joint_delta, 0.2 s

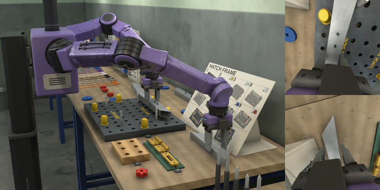R joints 107 50 34 57 -33 -74 102, 568 -521 857, 0 0 -100, -100 -2 0, 54. L joints 109 2 55 82 97 72 140, 489 -35 889, 0 0 -100, -100 -4 0, 40. Torso joints 754. Base. Camera -29 -1551 1384, 28 92 -27, 95 -30 -1

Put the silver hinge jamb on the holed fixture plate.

R493498500499499509497500 L495498498498497496503490 B500500500
